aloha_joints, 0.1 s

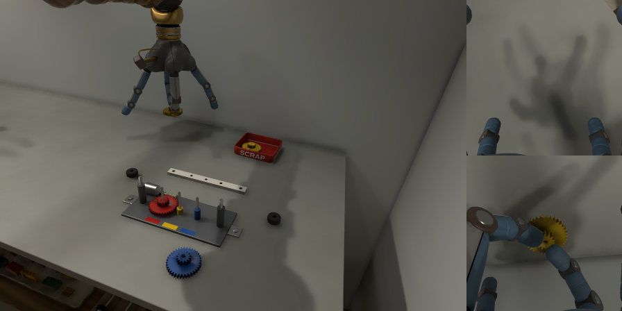R joints 29 42 -37 51 24 -86 -40, 796 -403 86, 2 0 -100, 78 62 2, 12, tips 0 -15 163, 124 0 174, 1 16 163, -118 0 176. L joints 79 11 -85 98 59 -99 30, 516 76 135, -13 -71 -69, -94 -12 31, 195, tips 0 110 179, 110 0 179, 0 -110 179, -110 0 179. Torso joints 524. Base. Camera 142 -796 374, 82 26 -50, 34 -94 6
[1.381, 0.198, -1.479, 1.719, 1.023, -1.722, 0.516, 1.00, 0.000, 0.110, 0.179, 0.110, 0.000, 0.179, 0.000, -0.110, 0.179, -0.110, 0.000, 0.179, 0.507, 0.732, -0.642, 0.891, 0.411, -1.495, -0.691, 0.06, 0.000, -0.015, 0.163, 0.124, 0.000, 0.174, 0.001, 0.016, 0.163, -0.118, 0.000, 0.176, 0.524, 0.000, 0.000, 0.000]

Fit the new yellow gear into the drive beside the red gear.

[1.383, 0.197, -1.480, 1.720, 1.022, -1.722, 0.516, 1.00, 0.000, 0.110, 0.179, 0.110, 0.000, 0.179, 0.000, -0.110, 0.179, -0.110, 0.000, 0.179, 0.593, 0.648, -0.656, 1.108, 0.364, -1.556, -0.683, 0.00, 0.000, -0.003, 0.153, 0.130, 0.000, 0.170, 0.000, -0.003, 0.148, -0.117, 0.000, 0.177, 0.524, 0.000, 0.000, 0.000]
